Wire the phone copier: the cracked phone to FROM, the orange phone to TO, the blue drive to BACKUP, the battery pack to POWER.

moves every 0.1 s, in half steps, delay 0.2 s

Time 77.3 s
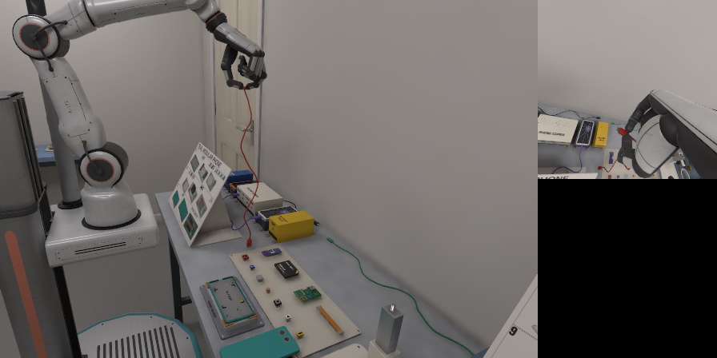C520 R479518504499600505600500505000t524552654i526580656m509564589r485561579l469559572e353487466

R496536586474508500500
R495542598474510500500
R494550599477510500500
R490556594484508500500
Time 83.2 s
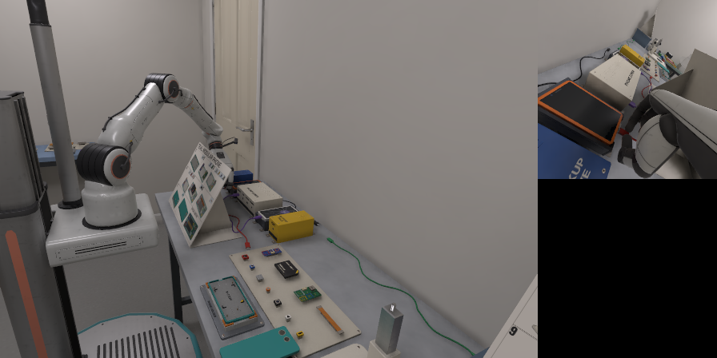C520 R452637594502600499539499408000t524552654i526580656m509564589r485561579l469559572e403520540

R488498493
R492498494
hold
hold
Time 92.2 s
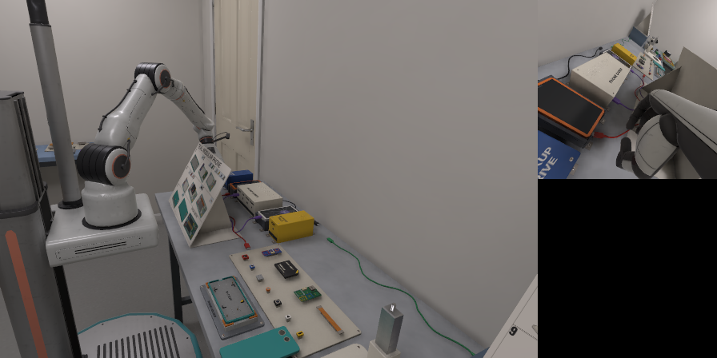C520 R442631589502600501539500408008t524545654i525588657m509562604r486557593l469556582e398511534

R511512506500494500500l500499502
R523524513497486500500
R528528517496484499500
R529530518497484500500
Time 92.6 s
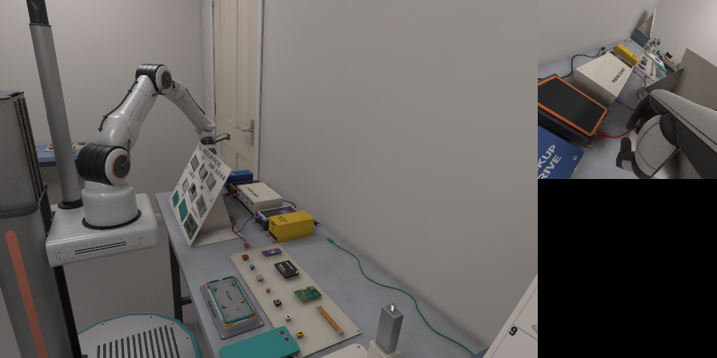C520 R444633590501600500542499409008t524545654i525588656m509562605r486557594l469556584e398512535

R525530514497486500500
R518528509498490499500
R511524506501494498500
R504524501
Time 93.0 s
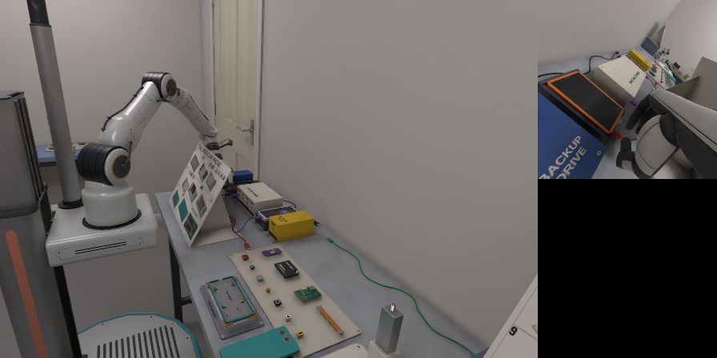C520 R450640594500600496552497415008t524545654i525588656m509562605r486557594l469555585e401519540

R501524498
R500522497
R500512497
hold
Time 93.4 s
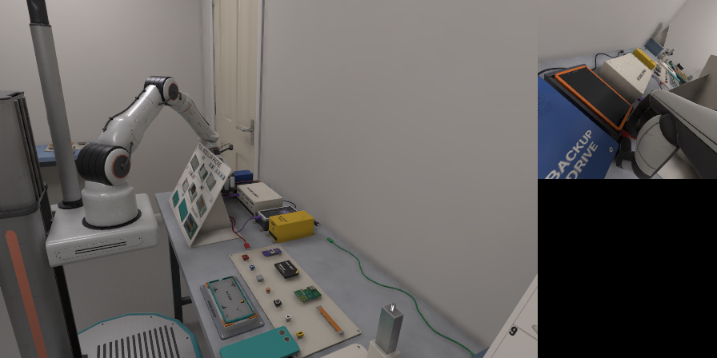C520 R451646595501600497553497416008t524545654i525588656m509562605r486557594l469555585e402522542

Rt501500501
hold
Rt501502501i500498501
Rt501504501i500496501
hold
Rt500504500i500495500
Ri501495500
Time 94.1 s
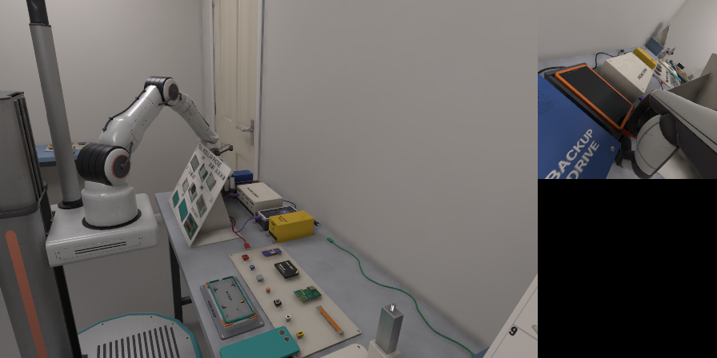C520 R451646595501600497553497415006t524547654i525586656m509562605r486557594l469555585e402523542

Rt500503500
Rt500500499i500499499
Rt501504497i501496497m500500497r500500497l501500497
Rt501509495i501492495m500499495r500500496l501501496
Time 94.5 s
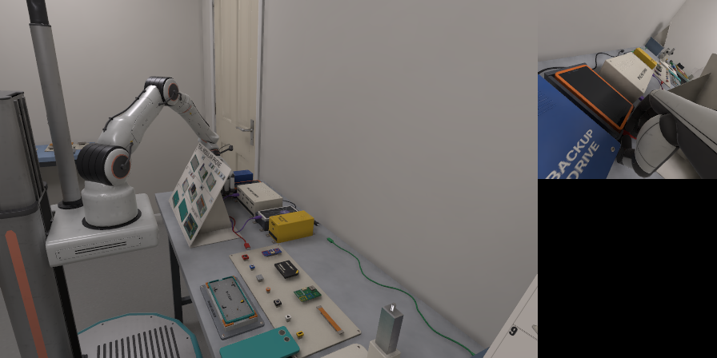C520 R451646595501600497553497415000t524551655i526581656m509562605r486557594l469555585e402523543

Rt501510496i501491496r500500496
Ri502490496m500500495r500500496l501501496
R497500498i502490496m500500495r500500496
Rt501510496m500500496r500500496l501501497
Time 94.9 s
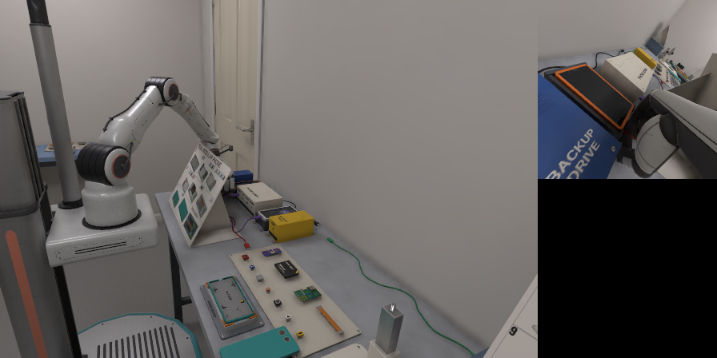C520 R451647595501600497553497415000t525552653i526581655m509561601r486557590l470556581e402523543

Rm500500496r500501496l500501497
Rm500500496r500501496l500501497
R497494498m500500496r499501496l500501497
R495488496m500501497r499501496l500501497
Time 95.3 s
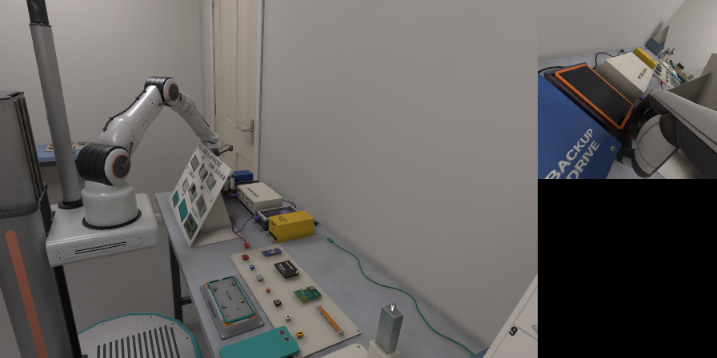C520 R451646595501600497553497415000t525552653i526580655m509561595r486557585l470558577e402523543

R495482496
R494480495t501511496i502489495m500502498r500502498
R491480493
R489478491
